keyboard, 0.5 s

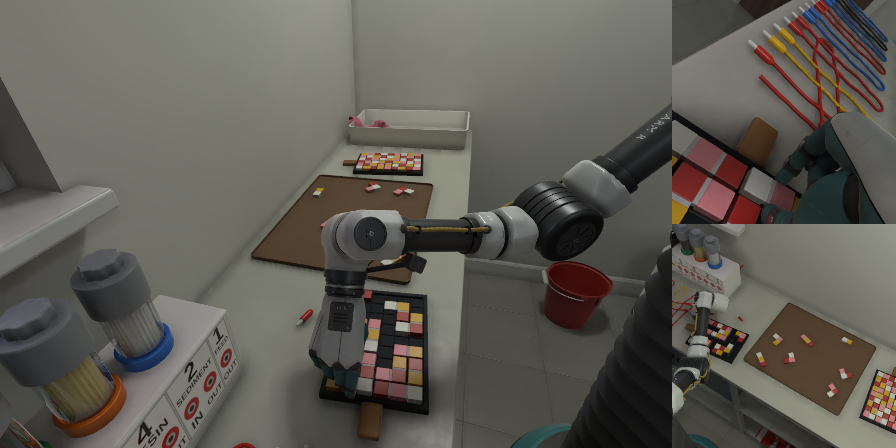R -8 497 335, 0 100 -3, -20 -3 -98, 8, tips 15 31 124, 15 63 125, 6 45 62, -10 43 56, -22 42 51. Base. Camera 526, -4 53 85, 100 7 0

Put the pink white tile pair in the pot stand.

> z6 thumb 0 -7 1 index 0 8 1 middle 0 -1 4 ring 0 -1 2 little 0 -1 1
